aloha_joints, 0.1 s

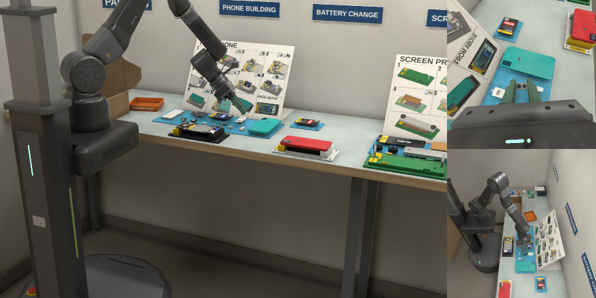R joints 35 49 90 105 -27 99, 465 -385 65, 15 -64 -75, -94 -33 9, 23. Torso joints 459. Camera -1311 -1083 646, 85 37 -36, 40 -92 0
[0.614, 0.847, 1.577, 1.834, -0.471, 1.728, 0.21, 0.459]

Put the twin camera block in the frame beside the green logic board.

[0.615, 0.799, 1.671, 1.713, -0.394, 1.591, 0.16, 0.459]
